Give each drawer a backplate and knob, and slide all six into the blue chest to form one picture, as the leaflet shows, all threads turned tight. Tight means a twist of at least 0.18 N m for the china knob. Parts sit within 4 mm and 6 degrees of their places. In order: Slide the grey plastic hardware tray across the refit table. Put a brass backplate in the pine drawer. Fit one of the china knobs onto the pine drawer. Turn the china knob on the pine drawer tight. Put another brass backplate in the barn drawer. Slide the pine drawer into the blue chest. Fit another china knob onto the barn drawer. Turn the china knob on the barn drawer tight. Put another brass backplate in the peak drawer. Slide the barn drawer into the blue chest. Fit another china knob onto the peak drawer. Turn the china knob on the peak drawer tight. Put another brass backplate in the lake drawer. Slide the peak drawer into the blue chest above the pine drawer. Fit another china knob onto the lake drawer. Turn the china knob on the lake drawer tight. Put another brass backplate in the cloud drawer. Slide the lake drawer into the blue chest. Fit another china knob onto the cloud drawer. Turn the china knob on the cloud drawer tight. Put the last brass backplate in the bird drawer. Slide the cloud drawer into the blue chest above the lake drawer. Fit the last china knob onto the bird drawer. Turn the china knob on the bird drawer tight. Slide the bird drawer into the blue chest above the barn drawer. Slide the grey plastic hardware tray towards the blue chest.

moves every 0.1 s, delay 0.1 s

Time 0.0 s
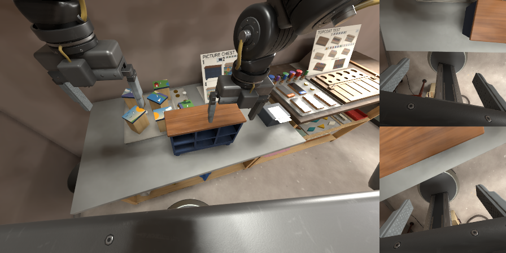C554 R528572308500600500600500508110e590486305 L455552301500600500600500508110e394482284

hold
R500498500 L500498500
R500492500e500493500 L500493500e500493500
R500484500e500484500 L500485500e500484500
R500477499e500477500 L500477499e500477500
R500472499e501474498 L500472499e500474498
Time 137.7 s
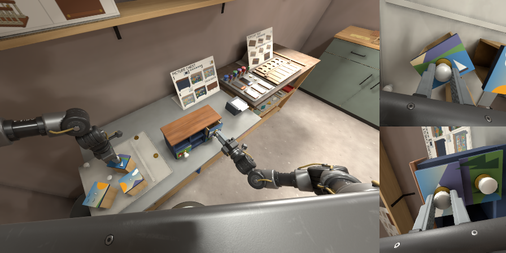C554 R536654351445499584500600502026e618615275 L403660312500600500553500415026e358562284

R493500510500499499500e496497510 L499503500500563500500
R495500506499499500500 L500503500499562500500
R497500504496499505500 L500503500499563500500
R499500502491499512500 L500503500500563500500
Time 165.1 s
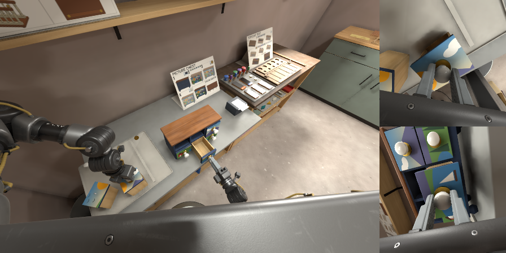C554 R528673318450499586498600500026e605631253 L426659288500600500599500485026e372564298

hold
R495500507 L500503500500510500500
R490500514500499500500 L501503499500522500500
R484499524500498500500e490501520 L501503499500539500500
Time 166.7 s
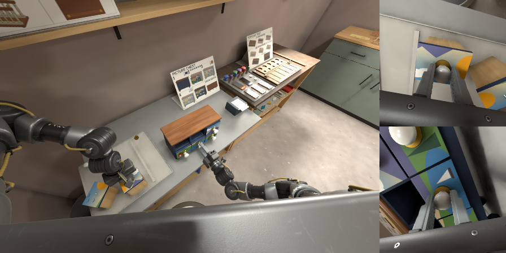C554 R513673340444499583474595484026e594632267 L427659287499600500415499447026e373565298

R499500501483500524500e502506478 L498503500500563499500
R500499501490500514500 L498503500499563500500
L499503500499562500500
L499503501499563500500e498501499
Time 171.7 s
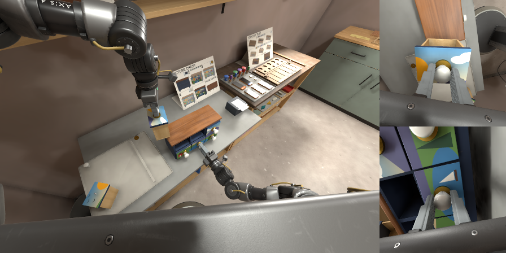C554 R513673340444500583496600497027e595633262 L466596338500600500525500403026e414507311

L544501522500439500500e550505507
L545509521500441500500e550513508
L536517517501452500500e540520509
L523521510501465500500e524522508
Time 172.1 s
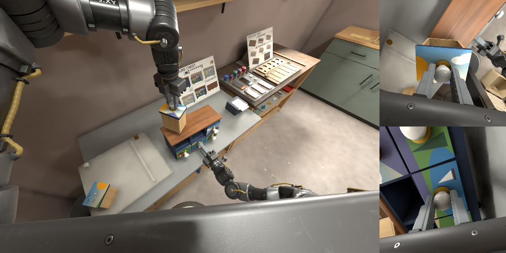C554 R513673340444500583492599494026e595633261 L483596347499600499589500454026e433509314

L510519504501479499500
L502514501500487499500
L500510500500494500500
R500500499500500501500 L500508500
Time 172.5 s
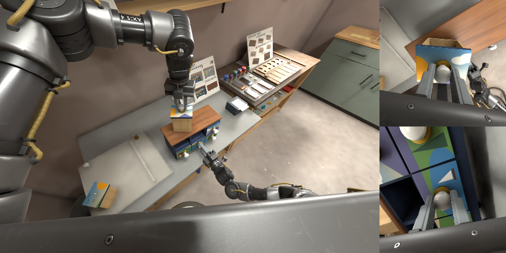C554 R513673340444500583492599494026e595633261 L489603350500600500599500487026e440516317

L500505499
L500503499
hold
hold
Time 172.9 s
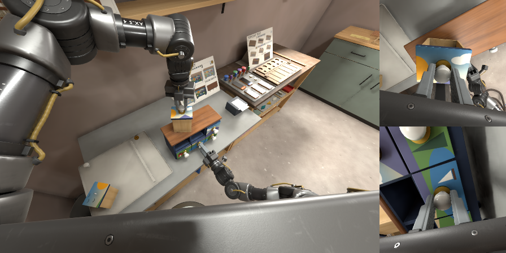C554 R513673340444500583491599494026e595633261 L489605350500600500599500490026e440518317

hold
R500500500495500508500
R500500500490500516500
R500500500481500528500
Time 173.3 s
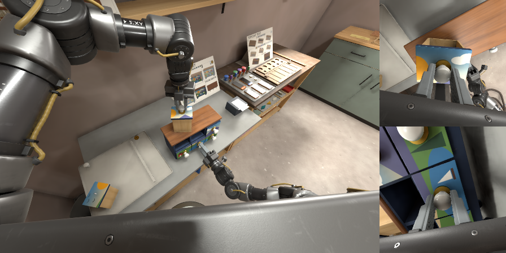C554 R513673340444500583486599491027e595633261 L489605350500600500599500490026e440518317

R501500500476500536500e500502490
R500500500477500534500
R500500500483500525500e498504486
R500500500491500514500
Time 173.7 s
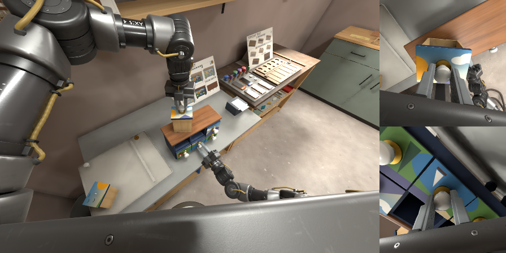C554 R513673340444500583449579466027e595634258 L489605350500600500599500490026e440518318

hold
hold
R501501500499500501500
hold
R501501500499500501514 L501503499500506500500
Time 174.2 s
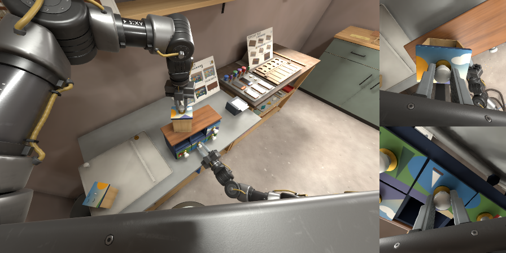C554 R513673340444500583443573462026e594635255 L489605350500600500599500490026e440518317

L501504499499516500500
L502504499499531500500
L502504498500546501500
R502499497500500498500 L502504498500557500500e508489496
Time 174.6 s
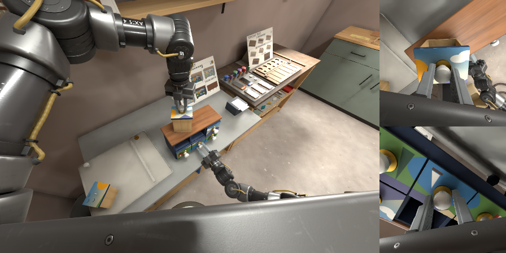C554 R513673340444500583443573462040e594635255 L489605350500600500596500471026e440517317

R506500492501500494500 L502504498499562500500e508486494
R511500484504498485500 L502504498499563501500e510487494
R515499477508495475500 L502504497500563501500e509488494
R515492475513491465500 L501504497500563500500e509486493
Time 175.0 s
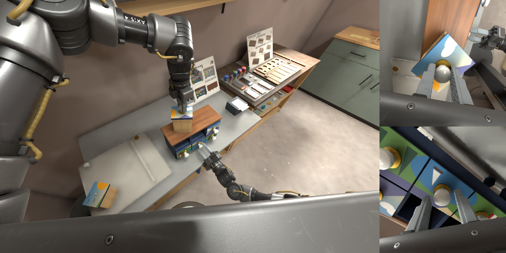C554 R515673337444503583450578463040e598634254 L490605350500600500547500412026e443512315

R510482479516488458500 L501504497499563500500e505492496
R504474485518484455500 L500504497499564500500e504495497
R500473490519482455500 L500504498499564500500e501500500
R498473493520479456500 L499504498499564500500e498502501
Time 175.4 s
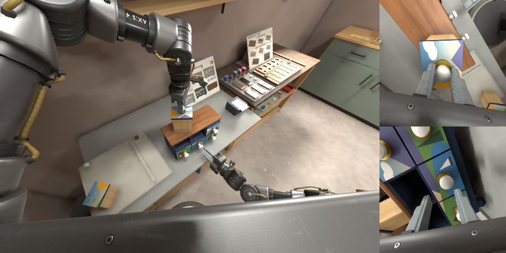C554 R519668328438519576502597477040e614624258 L490605349499600500467500406026e445507313

R497474495521477457500 L499504498499564500500e499501501
R497476496521475459500 L499504498499563500500e499501500
R498477497522472461500 L499504498499563500500e498502501
R498477497522470462500 L499504498499564500500e499501500
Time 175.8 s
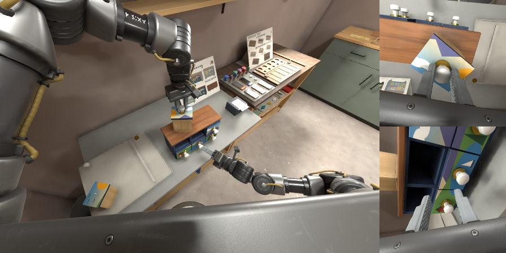C554 R519658326433538564558581512040e624613270 L489605349500600500408500462026e445507313

R498478497521469464500 L499504499499563500500e500501501
R497479497521467465500 L499504499499563500500e500502501
R498480497520466467500 L499504499499563500500e499504502
R499480498520464469500 L499504500499563500500e500502501
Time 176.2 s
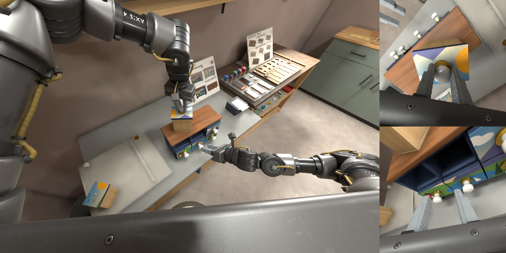C554 R518649324433555550572535559040e629599283 L489605349500600501410500543026e444507313

R500480498519463470500 L499504500499563500500e501502501
R500481497519461471500 L500504500499564500500e502503501
R500481497518460472500 L500504500500564500500e502503501
R500481497517459473500 L500504500500563500500e501504502
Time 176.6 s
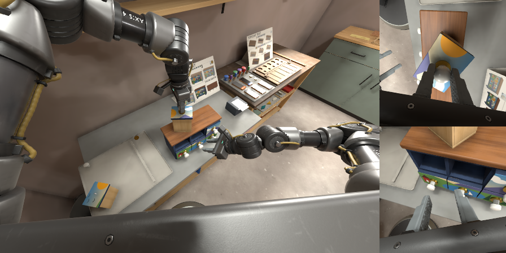C554 R518641323437570535539489592040e626583300 L488605350500600500472500596026e444507313

R501480497516458474500 L501504500499563500500e501505503
R502479497515456475500 L501504500499563501500e504502501
R503479496513456476500 L501504500500563500500e508496497
R504479495512455478500 L501504500500556500500
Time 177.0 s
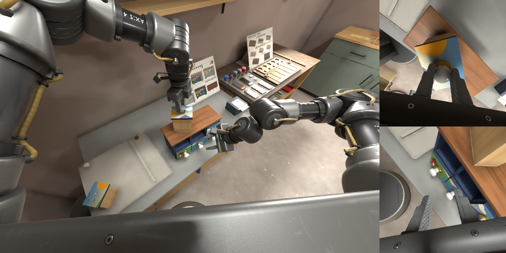C554 R519633321449583520476464590040e615565315 L488605350500600500552500585026e444507313

R505478495512454478500 L501504499500544500500
R507476494510454479500 L501504499500528500500
R508475493508454479500 L501504499499514500500
R512476490506454479500e466447511
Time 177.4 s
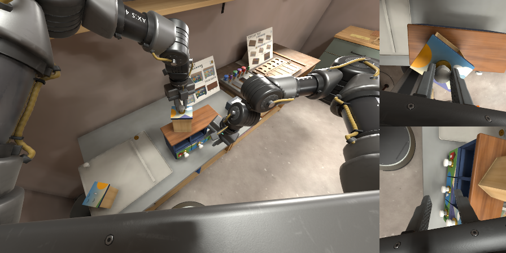C554 R521624319466594509421466551040e603548324 L489605350500600501591500541026e447504311

R518478486505453480500e468441505
R522487484503455482500e472449501
R523503484500459484500e475473502
R518516488499468488500e478489504
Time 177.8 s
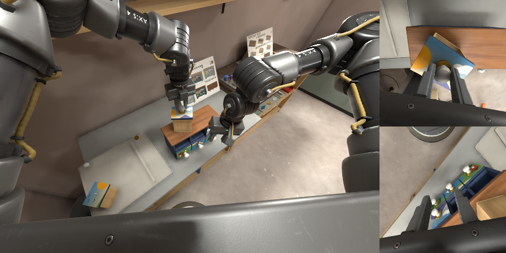C554 R528616315488599503401489491040e591528327 L489605350500600500593500537026e448504311

R510520494499480493500e483500505 L500504499
R504516499499489497500e488504503
Re497505502
R500503500
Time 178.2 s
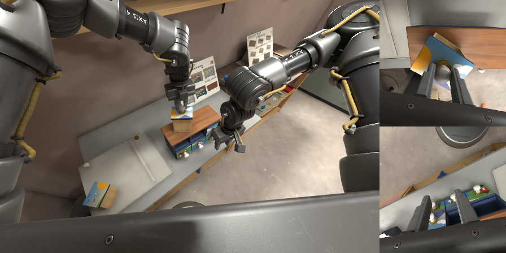C554 R532622311500600500409500459040e584526328 L489605350500600500593500537026e448504311

hold
hold
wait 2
L500503499500501500517
L500502499
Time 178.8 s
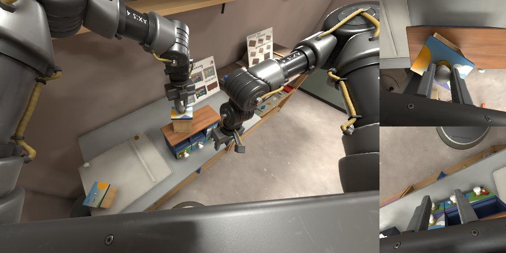C554 R532623312500600500409500458040e584527328 L489605350500600500593500537026e447504311

hold
L500498500
L500492499500498500500
L499485499500495500500
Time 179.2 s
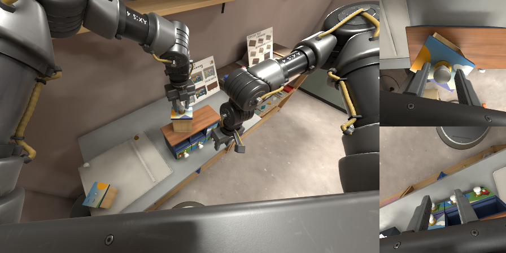C554 R532623311500600500409500458040e584527328 L489606350500600500593500537043e447504310

L493477500500490500500
R500498500 L485472503500485500500
R499492501500497500500 L469483506500477500500
R497483502500492500500 L453499508500470500500
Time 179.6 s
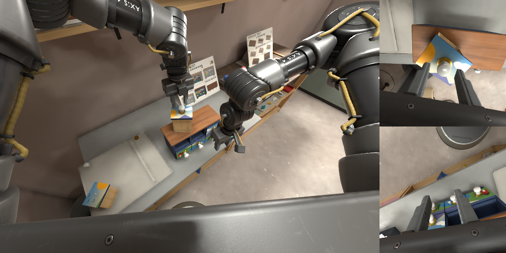C554 R532623311500600500409500458040e584527328 L486598350500600500588500548043e444499309

R489469509501480500500 L444518509500463500500e451519512
R481458516500467499500 L441528510500458500500e449529514
R471453525500452499500 L442537510499452500500e451537514
R466455529500443499500 L445541510500449500500e452543512
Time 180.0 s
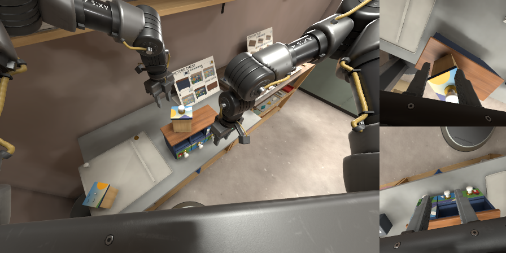C554 R529612315500600500422500437040e583518326 L467602354500600500556500583043e427504312

R464461532500438500500 L449544509500446500500e456547510
R463466533500436500500 L450546509500444501500
R461473534500436500500e463479493 L453548508500443501500
R459477536500437500500e457480492 L456550508501442501500
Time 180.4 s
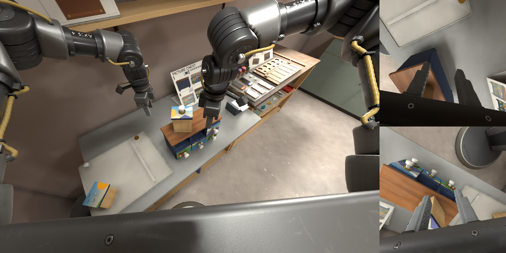C554 R515596327500600500491500400040e573506323 L446619357500600499488501599043e410522316

R456483539500436500500e450485492 L457553508501441500500
R454491541500439500500e445493493 L459553508501443500500
R458507537501447500500 L460556507500444500500
R466520531501458501500 L463557507500445500500
